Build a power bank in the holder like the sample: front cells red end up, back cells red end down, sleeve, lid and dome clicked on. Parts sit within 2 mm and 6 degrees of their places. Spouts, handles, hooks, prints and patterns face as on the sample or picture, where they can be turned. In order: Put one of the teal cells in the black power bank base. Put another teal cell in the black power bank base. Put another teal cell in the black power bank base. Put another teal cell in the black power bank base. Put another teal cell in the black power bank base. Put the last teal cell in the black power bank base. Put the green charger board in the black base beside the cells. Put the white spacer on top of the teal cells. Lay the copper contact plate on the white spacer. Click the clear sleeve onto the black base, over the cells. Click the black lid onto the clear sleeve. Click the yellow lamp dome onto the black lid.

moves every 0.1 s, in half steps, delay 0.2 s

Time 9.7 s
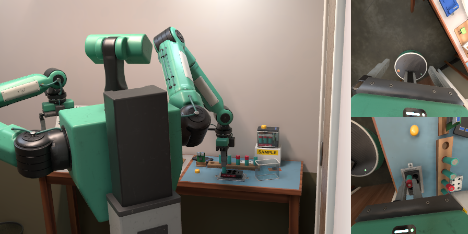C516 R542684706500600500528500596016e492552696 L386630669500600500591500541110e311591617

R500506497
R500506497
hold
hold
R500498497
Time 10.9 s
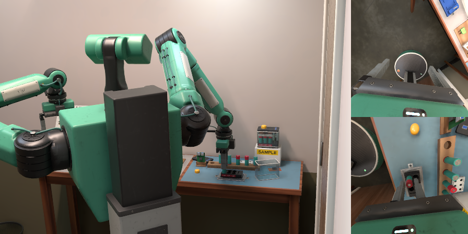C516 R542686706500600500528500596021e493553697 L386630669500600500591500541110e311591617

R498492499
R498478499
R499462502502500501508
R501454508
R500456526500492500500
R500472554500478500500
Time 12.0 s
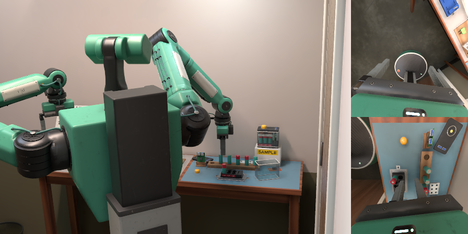C516 R543677726500600500504500600029e485555697 L386630669500600500591500541110e311591617

R501516534502466501500
R501512514501472498500
R499504504501486498500
hold
hold
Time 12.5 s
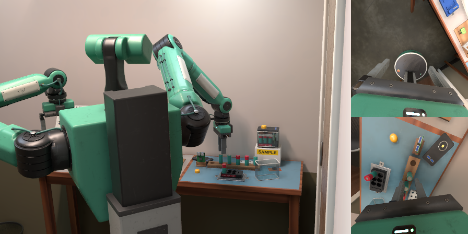C516 R543681737500600499476501597029e490559700 L386630669499600500591500541110e311591617

hold
R503514497
R503528497502500501500
R501528498
R498520499
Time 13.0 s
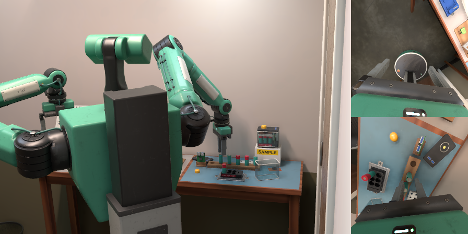C516 R543684737500600500476500597029e491560701 L386630669500600500591500541110e311591617

R500510497
hold
hold
R500496497500500500471
hold
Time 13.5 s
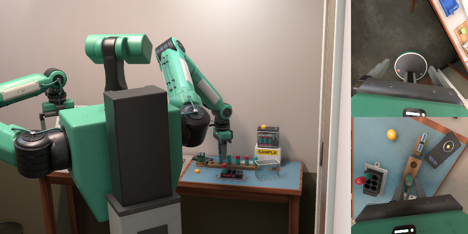C516 R543687737499600500476500597029e492562702 L386630669499600500591500541110e311591617

hold
hold
R500496500
R500482500
R499466494
R499462479500498500500
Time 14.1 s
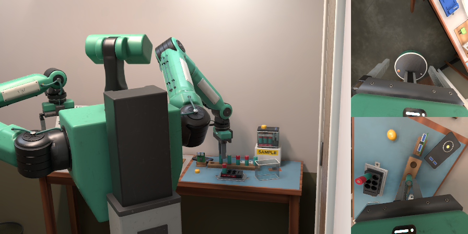C516 R543686737499600500476500597016e492561702 L386630669499600500591500541110e311591617

R502466460500494500500
R506476435500488500500
R508488414500482500500
R507496413500480500500
R505502424500480500500e542466480
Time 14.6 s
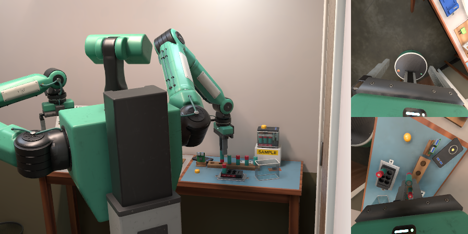C516 R544679724500600500467499594016e494550695 L386630669500600500591500541110e311591617

R505510450498480499500e542482490
R503512474497482500500e528496500
R502508488499488502500e510504503
Re500504503
hold
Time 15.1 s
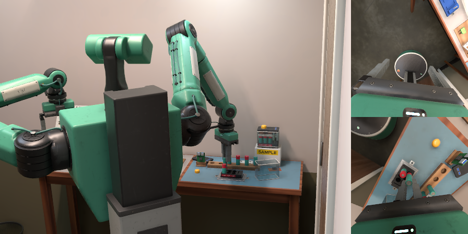C516 R545681712499600499452500588016e504545692 L386630669499600500591500541110e311591617

hold
R498498499
R498500499
R498504499501502498500
R500506500
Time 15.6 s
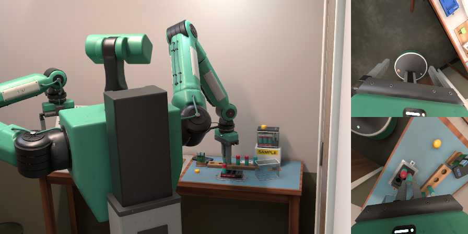C516 R545681712499600500452500588016e504545692 L386630669499600500591500541110e311591617

R501506498500500500500
R500506497
R498506499
R498506499
R500506497
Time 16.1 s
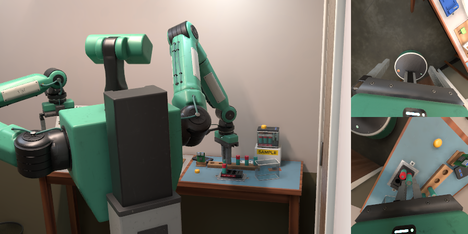C516 R545683712499600500452500588016e505546693 L386630669499600500591500541110e311591617

R500508497
R501508498
R501506498
R500504497
R498502499
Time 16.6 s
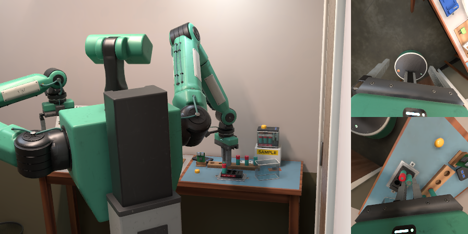C516 R545686712499600500452500588016e507548694 L386630669499600500591500541110e311591617

hold
hold
R501498498
hold
hold
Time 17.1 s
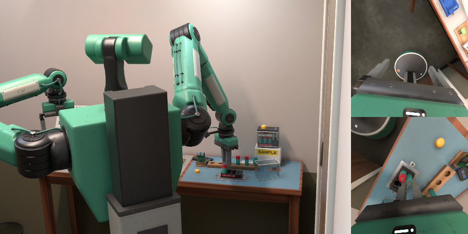C516 R545686712500600500452500588016e507548695 L386630669500600500591500541110e311591617

hold
R498498499500500500510
R498498499500500500505
hold
hold
hold
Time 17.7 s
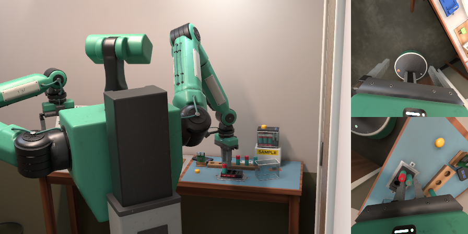C516 R545686712499600500452500588021e507548695 L386630669499600500591500541110e311591617

R500484497
R500468497500500500509
R506454502500502500500
R515448507500506500500
R536458522500516500500
R559474538500526500500
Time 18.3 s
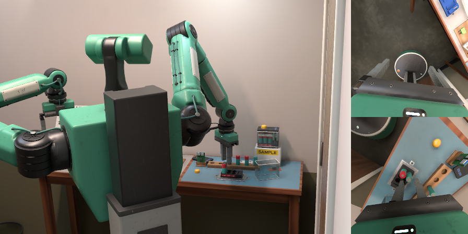C516 R546679713499600500453500589030e501544691 L386630669499600500591500541110e311591617

R573492546500530500500
R576504549501532498500
R567514541501532498500
R555522534500532500500
R535526521500530500500
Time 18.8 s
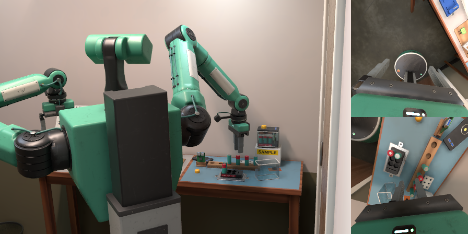C516 R563675724500600500478500598030e505554699 L386630669499600500591500541110e311591617

R516522508501530498500
R503512500501520498500
R498502499501508498500
hold
hold
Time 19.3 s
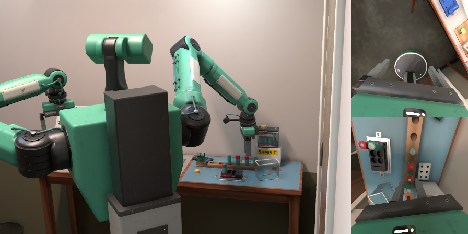C516 R570681729500600500502500600030e507562704 L386630669499600500591500541110e311591617

R498512499
R500526500
R500526500499498502500e516516508
R500520497e513512506
R501510496
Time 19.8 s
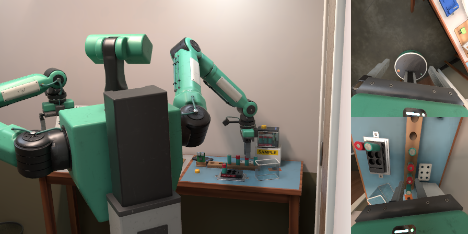C516 R570685729500600500502500600030e509564705 L386630669499600500591500541110e311591617

hold
hold
R498498499500500500470
hold
hold
hold
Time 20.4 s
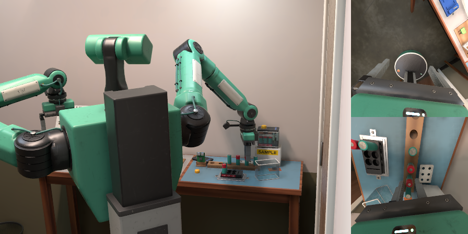C516 R570687729500600499501501600020e510565705 L386630669499600500591500541110e311591617

R500494497
R500478497
R498462496
R489452488501502498500
R481452476501506498500
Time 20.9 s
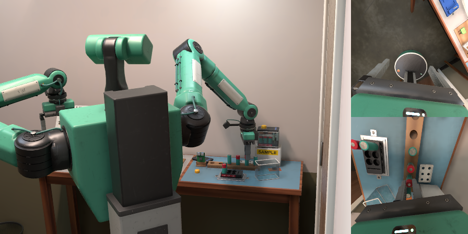C516 R570685729499600499501501600016e508563704 L386630669499600500591500541110e311591617

R462466458500510500500
R447484441499514502500
R437498431500516500500
R437504431500516500500
R444510439499516502500e478478482
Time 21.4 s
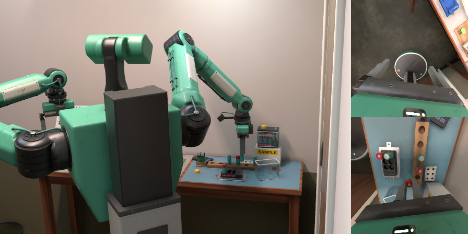C516 R560677718500600500510500599016e498553698 L386630669499600500591500541110e311591617

R454514449499516502500e487486487
R471516466500516500500e490498497
R485514480500514500500e493508505
R494508492500508500500e495508506
R498502496500504500500e497506503
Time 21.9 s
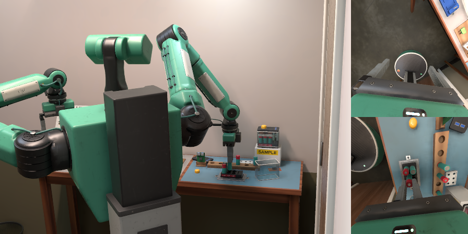C516 R548680705500600500526500597016e494550695 L386630669499600500591500541110e311591617

Re496504502
hold
hold
R501500498500498503500
R501504498
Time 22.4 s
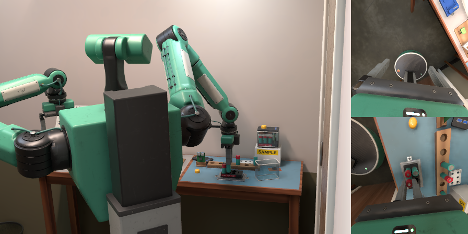C516 R547681705500600499528501596016e494550695 L386630669499600500591500541110e311591617

R503506497
R501506498
R501506498
R500506497
R500506497
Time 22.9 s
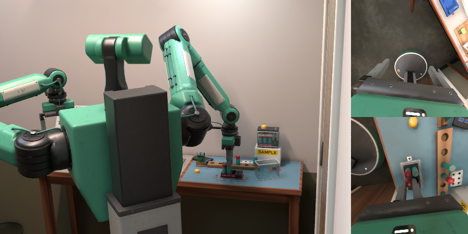C516 R548683705499600499528501596016e496550696 L386630669499600500591500541110e311591617

R500506497
R498508499
R500508500
R501506498
R500506497
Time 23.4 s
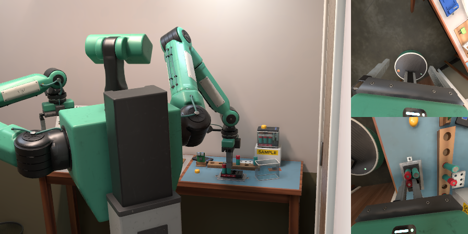C516 R547685705499600499528501596016e498552697 L386630669499600500591500541110e311591617

hold
hold
hold
R501500498500500500510
R501500498500500500505
hold
